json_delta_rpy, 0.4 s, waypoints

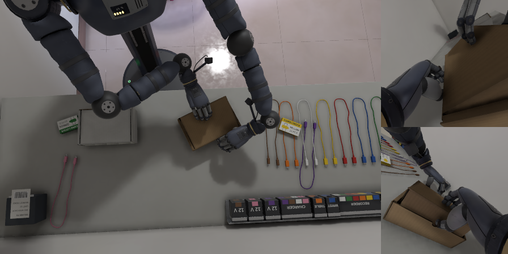R 468 124 906, 44 2 -90, 90 3 44, 47, tips 15 15 124, 21 76 126, 4 78 125, -12 74 122, -28 74 109. L 607 152 849, -5 -42 -91, -15 90 -41, 21, tips 14 -29 124, 21 -65 126, 4 -65 125, -12 -65 122, -28 -68 109. Base. Camera 614 -19 1778, -12 7 -99, 41 91 1

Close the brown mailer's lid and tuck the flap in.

{"right": {"position": {"x": -7.7, "y": -0.7, "z": -4.8}, "rotation": {"roll": -0.3, "pitch": 12.7, "yaw": 0.0}, "grip": 0.51, "thumb": {"thumb_x": 0.4, "thumb_y": -2.0, "thumb_z": 0.0}, "index": {"index_x": 0.0, "index_y": 2.3, "index_z": 0.2}, "middle": {"middle_x": 0.0, "middle_y": 1.7, "middle_z": 0.2}, "ring": {"ring_x": 0.0, "ring_y": 1.9, "ring_z": 0.0}, "little": {"little_x": 0.0, "little_y": 2.0, "little_z": 0.0}}, "left": {"position": {"x": 0.8, "y": -0.1, "z": -0.8}, "rotation": {"roll": 0.0, "pitch": 0.0, "yaw": 0.2}, "grip": 0.21, "thumb": {"thumb_x": 2.0, "thumb_y": -0.1, "thumb_z": 0.0}, "index": {"index_x": 0.0, "index_y": 0.2, "index_z": 0.2}, "middle": {"middle_x": 0.0, "middle_y": -0.1, "middle_z": 0.0}, "little": {"little_x": 0.0, "little_y": 0.2, "little_z": 0.0}}, "base": {"forward": 0.1, "left": 0.0, "turn_left": 0.0}}
